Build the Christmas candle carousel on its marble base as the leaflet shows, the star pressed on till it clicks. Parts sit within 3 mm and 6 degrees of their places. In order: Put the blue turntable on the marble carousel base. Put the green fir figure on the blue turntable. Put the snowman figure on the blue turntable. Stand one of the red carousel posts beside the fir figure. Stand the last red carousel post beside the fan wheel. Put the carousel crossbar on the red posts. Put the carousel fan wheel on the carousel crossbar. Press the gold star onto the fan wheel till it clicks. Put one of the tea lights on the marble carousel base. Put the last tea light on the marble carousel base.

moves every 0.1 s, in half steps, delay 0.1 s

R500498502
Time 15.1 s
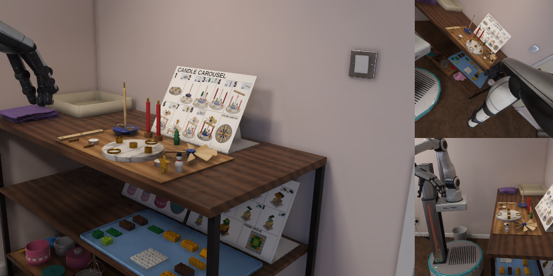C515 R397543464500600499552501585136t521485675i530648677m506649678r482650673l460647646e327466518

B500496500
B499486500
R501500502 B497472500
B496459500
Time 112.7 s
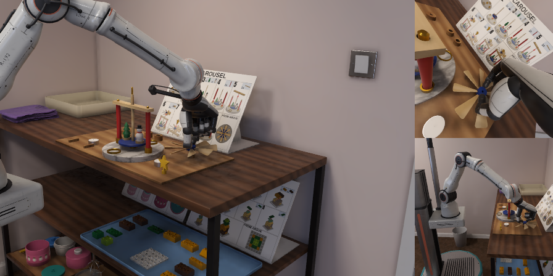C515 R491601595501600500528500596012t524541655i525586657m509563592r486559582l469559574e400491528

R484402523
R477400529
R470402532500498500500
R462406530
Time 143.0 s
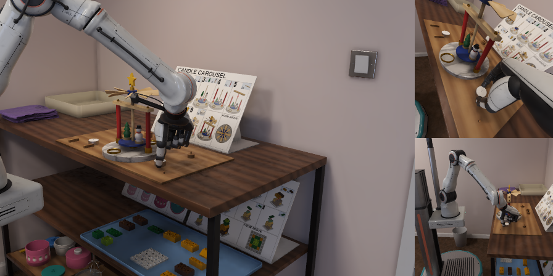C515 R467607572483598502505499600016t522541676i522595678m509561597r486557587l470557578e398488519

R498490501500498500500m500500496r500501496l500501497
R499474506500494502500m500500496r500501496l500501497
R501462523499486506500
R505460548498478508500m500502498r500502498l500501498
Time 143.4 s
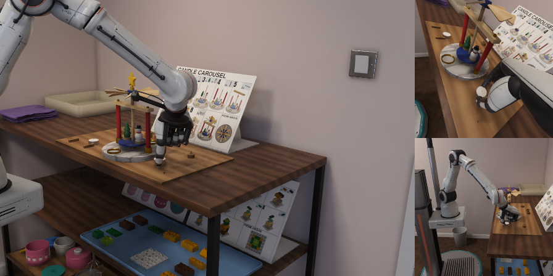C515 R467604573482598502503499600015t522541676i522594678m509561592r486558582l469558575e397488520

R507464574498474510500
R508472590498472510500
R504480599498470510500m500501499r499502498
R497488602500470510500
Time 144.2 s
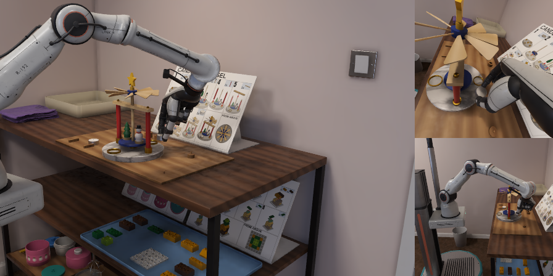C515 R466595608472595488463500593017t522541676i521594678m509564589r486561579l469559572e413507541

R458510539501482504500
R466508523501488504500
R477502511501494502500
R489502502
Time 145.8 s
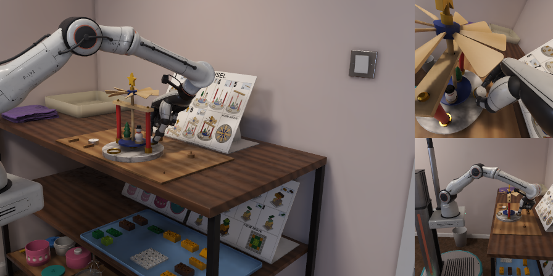C515 R456601619470594484449498586017t523541676i522594678m509564589r486561579l469559572e414513549

Rt499513497
R500498500
hold
hold
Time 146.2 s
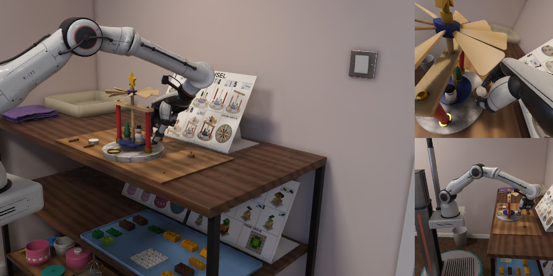C515 R456601619470594484449498586017t523541676i522594677m509564589r486561579l469559572e414513550

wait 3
Rt498513496
R498498500
hold
hold
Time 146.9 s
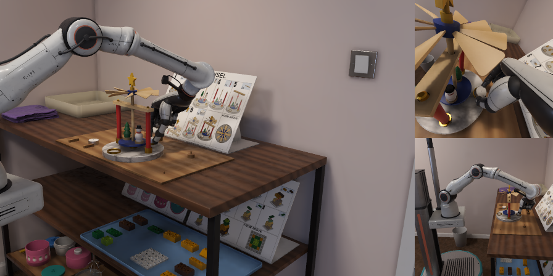C515 R456601619470594484449499586017t522541676i522594677m509564589r486561579l469559572e414513550

hold
Rt499510498i502490498
Rt500504499i501496499
Rt500499500i500501500
Rt500499500
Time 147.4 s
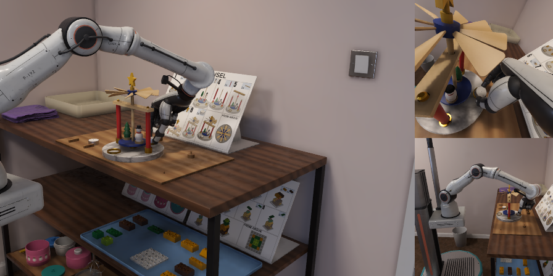C515 R456601619470594484449499586017t522541676i522594678m509564589r486561579l469559572e414513550

Rt500498500i500502500
Rt500498500i500502500
Rt500494500i500505500m500499502r500499501l500499501
R499498498t499494500m500499508r501498506l500497504
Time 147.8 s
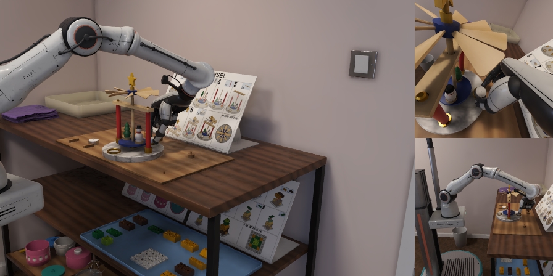C515 R456601619470594484449499586021t522538676i522597678m509564589r486561579l469559572e414513550

Rm500499508r501498505l500497508
Rm499500509r501498509l500500506
Rt500499500m499500508r499499506l501500503
Rm500499507r499500505l501500502
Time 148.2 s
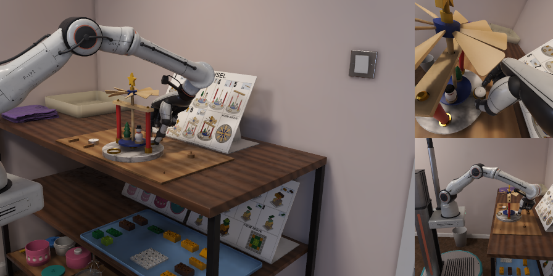C515 R456601619470594484449498586028t522532676i522601678m509563598r487558586l468556579e414513549

Rr499500503l501500502
Rm500500502r500500503l501500502
Rl501500502
R500496500t499498500i499502500m500500501r500499502l500500502
R503486503m500500501l500499502
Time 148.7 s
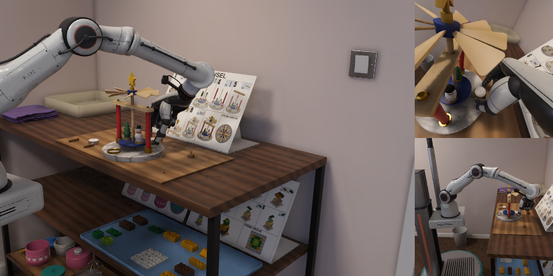C515 R456601619470594484449499586028t522532676i522602678m509562605r486558592l470556582e414513549

R506472508500502498500t500498500
R503464523500512498500l501499501
R496464542499522496500
R484466562499528494500
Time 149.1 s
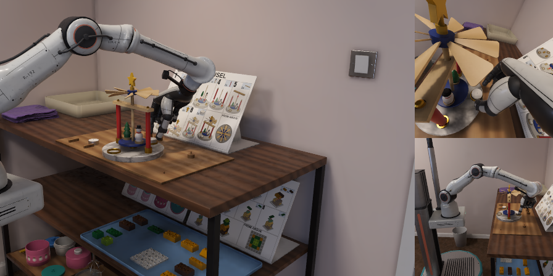C515 R458596621470594485452499588031t521530676i521603678m509562605r486557594l469555584e413512550

R475466574500532492500
R467468570500534492500
R463470563500534492500
R459472552500534492500
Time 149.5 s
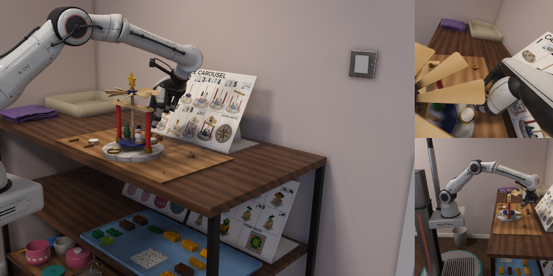C515 R453590637471595490473502596031t521530676i521603678m509562606r486557594l470555584e406506551

R455472545500536490500
R455474535502536492500
R452476528502536492500
R452480520499536494500
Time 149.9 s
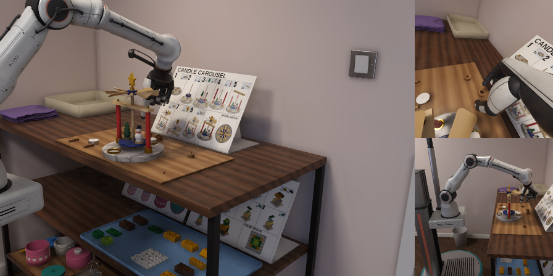C515 R444584647474596496499504600031t521530676i521603678m509562606r486557594l470555584e394495548

R447480514497536493500
R449482507497534493500
R448482502499534494500
R448484496499536496500
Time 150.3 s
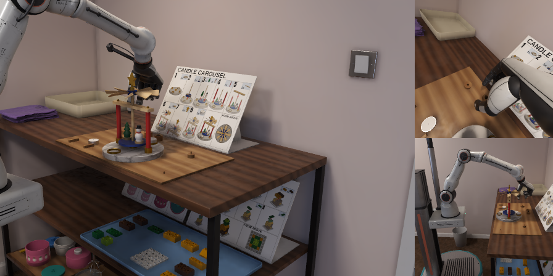C515 R434580651478597501526505596031t521530676i521603678m509562606r486557594l470555584e381486542

R446486492499536496500
R447490488499532496500
R450492484497530497500
R455496483497530497500
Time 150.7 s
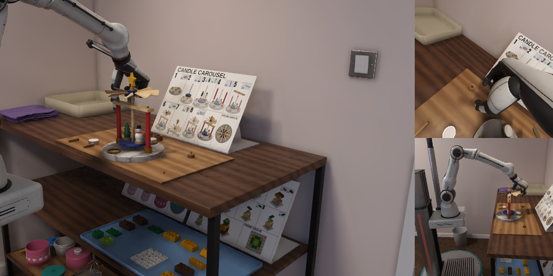C515 R422578650481598507551504586031t521530676i521603678m509562606r486557594l470555584e369480533

R459498482499528498500
R459500480499526498500
R460502478499526498500
R460506476499528498500
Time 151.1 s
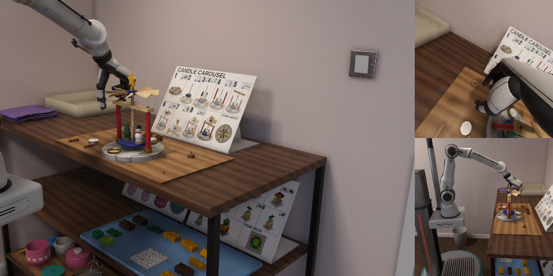C515 R413577646484598511569503572031t521530676i521603678m509562606r486557594l470555584e361478526

R461510474499528498500
R461516474499528498500
R461520472499530498500
R466528470499532498500
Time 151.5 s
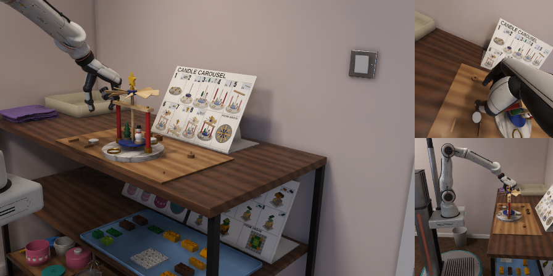C515 R405580642489598514583501556031t521530676i521603678m509562606r486557594l470555584e357476520

R469538466499534498500
R476548462500536498500
R487558460501536496500
R502562457499530498500
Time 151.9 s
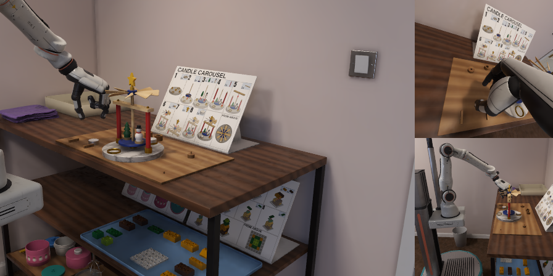C515 R398587635494598518594499533031t522530676i521603678m509562606r486557594l470555584e355476519

R512558458498524500500
R516544465498518500500
R514526475498512500500
R509512486
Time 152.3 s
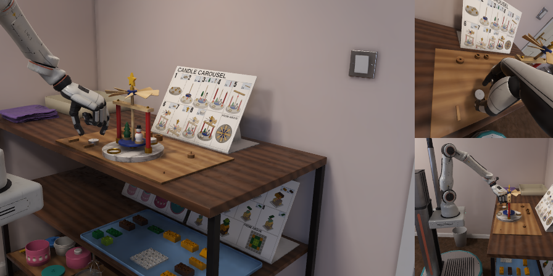C515 R400599627499598519599498515031t522530676i521603678m509562606r486557594l470555584e356477523

R503504495498502500500
hold
hold
hold
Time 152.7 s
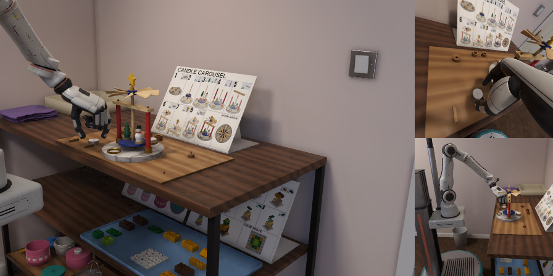C515 R401601625500598518599498512031t522530676i521603678m509562606r486557594l470555584e356477524

hold
R503500497
hold
hold
hold
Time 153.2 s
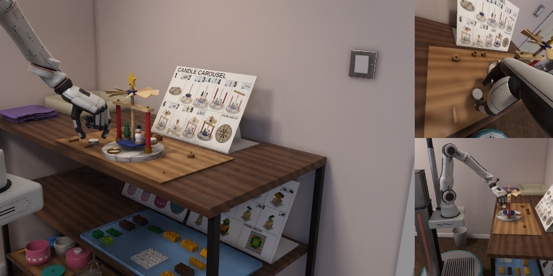C515 R401601625500598518599498512031t522530676i521603678m509562606r486557594l470555584e356477524

R500510502
R500520508502502500500
R500524508
R499518504
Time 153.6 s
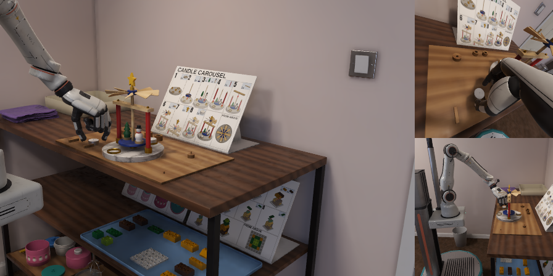C515 R401604626500598518599498511031t522530676i521603678m509562606r486557594l470555584e356477526

R500510500
hold
hold
Rt500502500i500498500
Rt500504500i500496500
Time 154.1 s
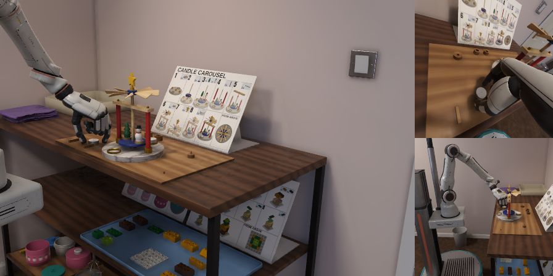C515 R401606627500598518599498511031t522530676i521603678m509562606r486557594l470555584e357478529

hold
Rt500504500i500496500
Rt500503500i500496500
Rt500503500i500496500
Rt500503500i500496500
Rt500503500i500496500
Rt499504500i499496500
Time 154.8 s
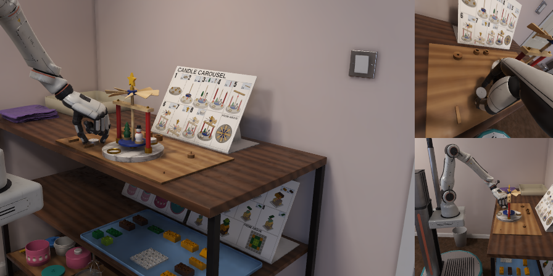C515 R401606627500598518599498511022t522536676i522596678m509562605r486557594l470555584e357478529

Ri499496500
Rt499500500i500495500
Rt500503499i501496499m500500499
Rt501509498i502491498m500500496r500501496l500501497
Rt501514497i502488497m500499495r500500496l501501496
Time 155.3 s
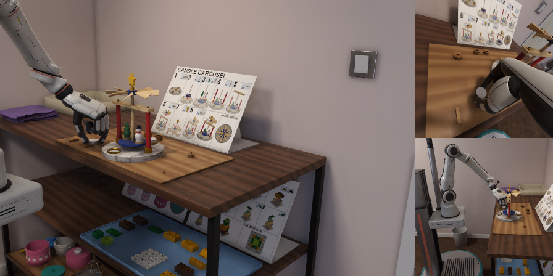C515 R401606627500598518599498511019t521537676i522593678m509562605r486557594l470555584e357478529

Rt501514497i501489497m500500495r500500496
Rt501514497i501488497m500500495r500500496l501501496
Rt501514497m500500495r500500496
Rm500500496r500501496l500501497
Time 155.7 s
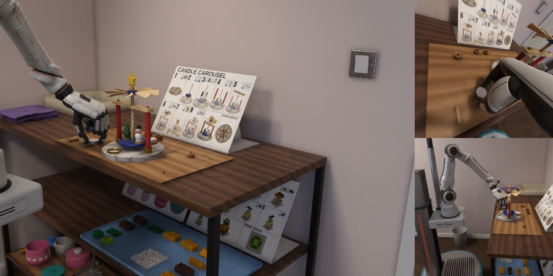C515 R401606627500598518599498511017t521538676i522592678m509562598r486557588l470557579e357478529

Rm500500496r500501496l500501497
R500496498m500500496r500501496l500501497
R499482494502506500500m500500496r500501496l500501497
R496470489502512500500t502514497i502487497m500501496r500501497l500501497
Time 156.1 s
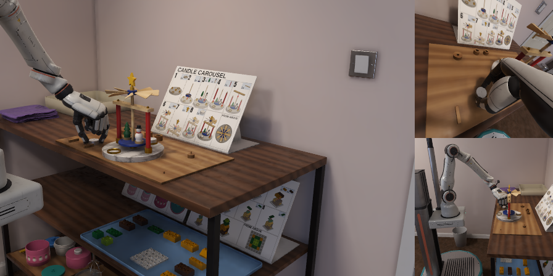C515 R401606627500598519599498510017t521539676i522592678m509562593r486558583l470558575e357478529

R490466473504522499500
R486472454506530499500m500502498r499502498
R488480436506534499500
R497482425506536499500
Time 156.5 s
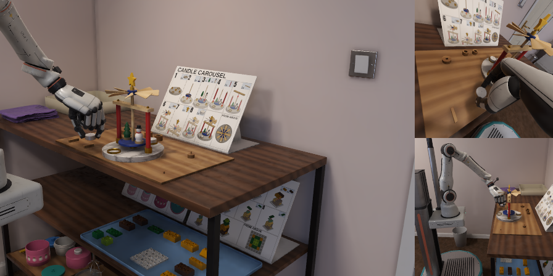C515 R399599619504597523600498492018t522539676i522593678m509563589r486559580l469559573e355477522

R511480416506538499500r500502499
R529476410504538499500
R549478411504538499500
R564484420504536499500
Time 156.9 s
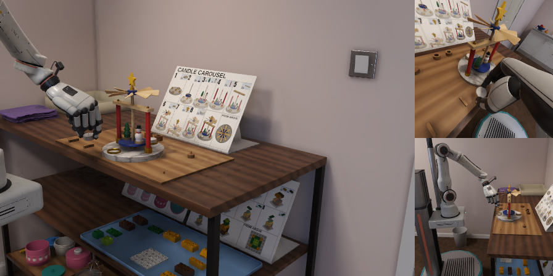C515 R404595602511596526593499465018t522539676i522593678m509564589r486561580l469559573e354476510

R571500432503538497500
R570514445501538494500
R562522463501536494500
R550520481501530494500
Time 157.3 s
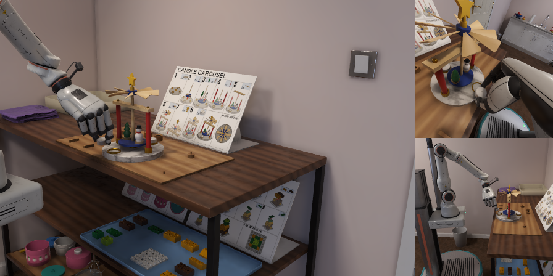C515 R419596588520595526580499441018t522539676i522593678m509564589r486561580l469559573e353476507

R536514494501522496500
R527508500501514496500
R512502501500508498500
hold
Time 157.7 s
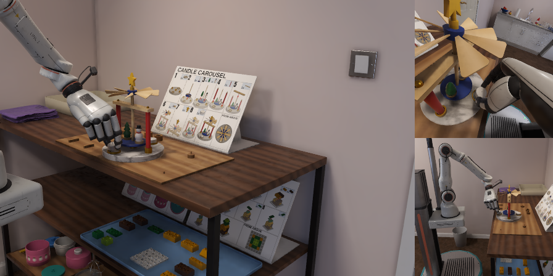C515 R426598587525594524571499430018t522539676i522593678m509564589r486561580l469559573e356476516

hold
R500500498499500498500
hold
hold
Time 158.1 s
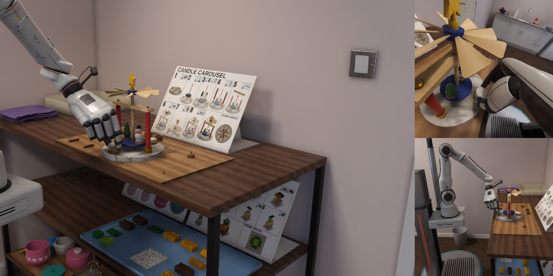C515 R427598587526594523570498429018t522539676i522593678m509564589r486561580l469559573e356476517

hold
hold
R500498500
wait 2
R500500500
Rt503513497i501487496
hold
R500500500502500500500
R501504504
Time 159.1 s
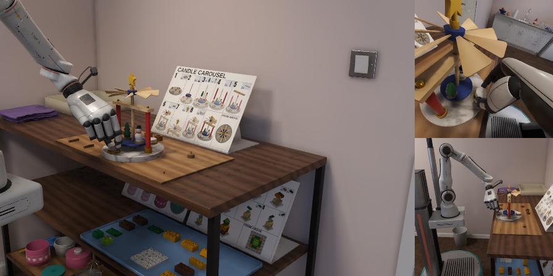C515 R426598587526594523571498429018t523539676i521592678m509564589r486561580l469559573e356476517

R503506507501498502500
R501508504
R500508498
R497506495
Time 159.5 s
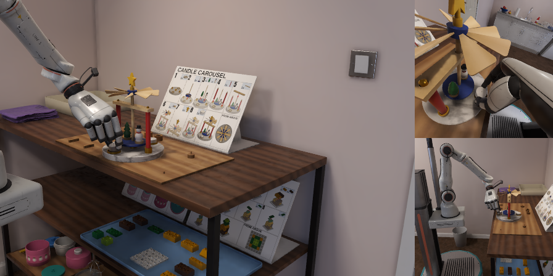C515 R427600589525594524571499430018t523539676i521592678m509564589r486561580l469559573e357476518

R494504492
R495504495
R499506498t500513497
Rt499510498i501491498
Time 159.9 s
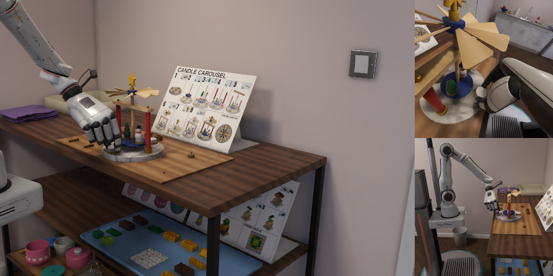C515 R426601588525594524571499430018t524539676i521592678m509564589r486561580l469559573e357476518

R500500498i502490498
Rt499512497i502488497
Rt499513497i502487497
hold
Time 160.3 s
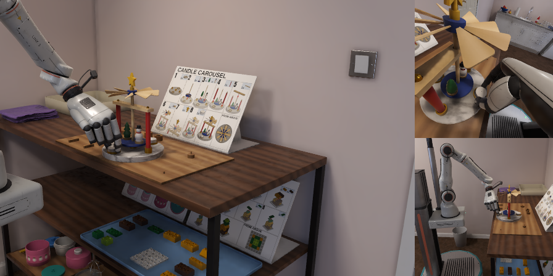C515 R426601588525594524571499430018t523539677i522592678m509564589r486561580l469559573e357476519

hold
Rt500508498i501492498
Rt500501500i500499500
Rt500499500i500501500
Rt500499500i500502500
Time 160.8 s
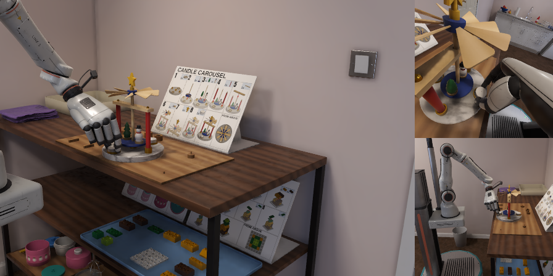C515 R426601588525594524571499430019t524538677i522593678m509564589r486561580l469559573e357476519

Rt500498500i500502500
Rt500498500i500503500
Rt499494500i500507500m500499505r500498503l501498503
R500498500t499495500i500506500m500499508r500496505l501497504
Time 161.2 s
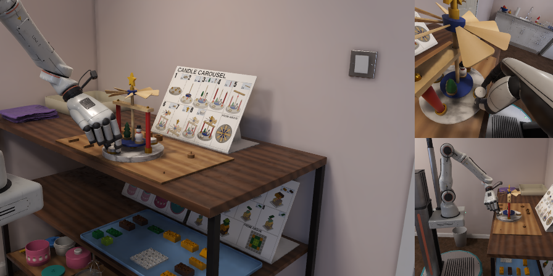C515 R426602588525594524571499430023t523536677i522596678m509564589r486561580l469559573e357476519

Rm499499508r500497510l501497508
Rt499499500m499500509l500499505
Rm500499508r500500506
Rt499500500m500498505r500500503l500500502
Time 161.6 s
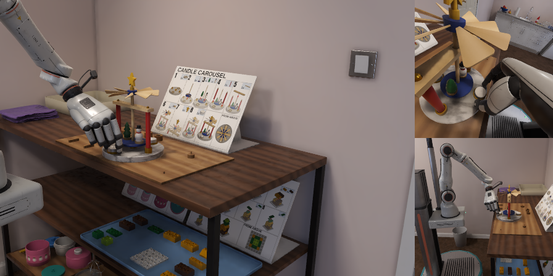C515 R426601588525594524571499430029t522531677i522602678m509562600r486558589l469556580e357476519

Rm500500503r500500503l501499503
Rm500501502r500500503l501499503
Rm500501502l501500503
R499492498
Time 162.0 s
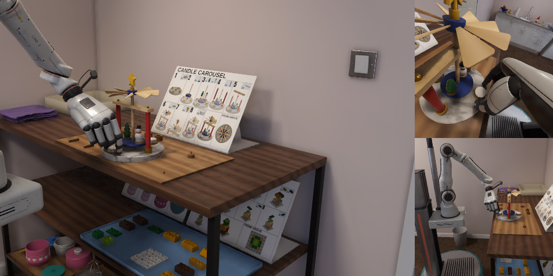C515 R426601588525594524571499430029t522531677i522602678m509562605r486557593l470555583e357476519

R494476492500498500500
R483458494500492500500
R465442502500484502500
R449434509497476505500
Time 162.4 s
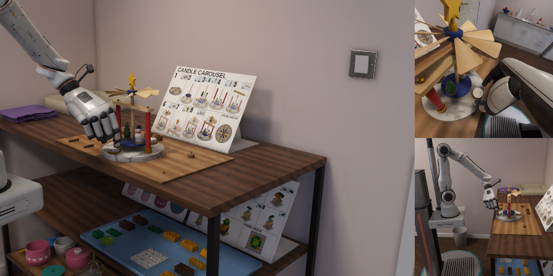C515 R423595587524594525574499433029t522531677i522602678m509562605r486558594l470555585e355476513

R441430517495472505500
R435432522495470505500
R431436523493470504500
R431442523493470504500
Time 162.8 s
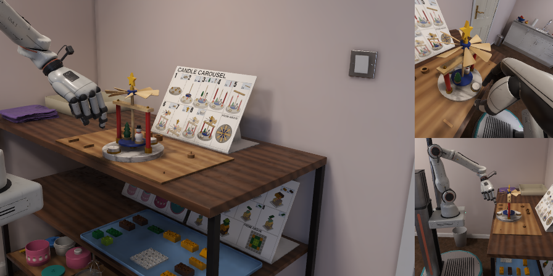C515 R409580591516595526586499450029t522531677i522602678m509562605r486558594l470555585e351477497

R437452522495472505500
R446464518495478505500
R462476512497488503500
R478484507500494502500
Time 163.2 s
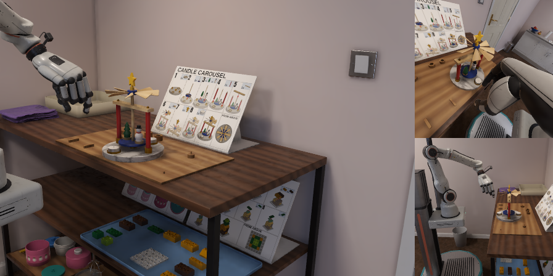C515 R395570595510597523594498466029t522531677i522602678m509562605r486558594l470555585e353478489

R491492502500496502500
hold
hold
hold
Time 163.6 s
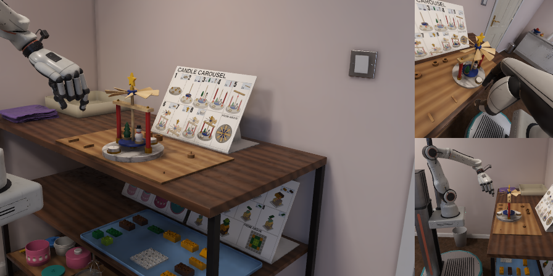C515 R393569595509597523595499468029t522531677i522602678m509562605r486558594l470555585e353479488

hold
hold
hold
hold
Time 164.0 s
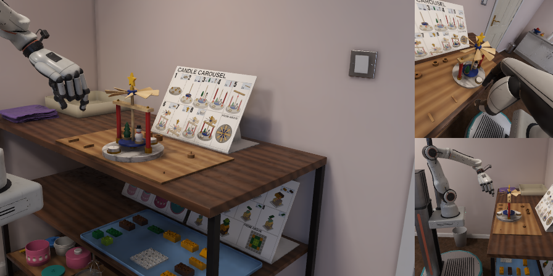C515 R393569595509597523595499468029t522531677i522602678m509562605r486558594l470555585e353479488

hold
hold
hold
hold
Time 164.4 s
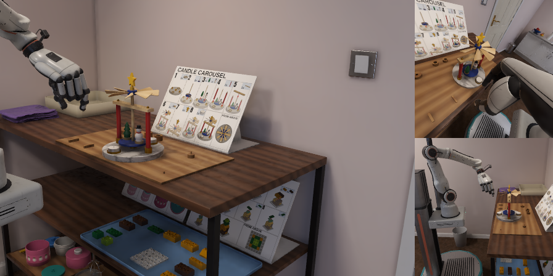C515 R393569595509597523595499468029t522531677i522602678m509562605r486558594l470555585e353479488

done
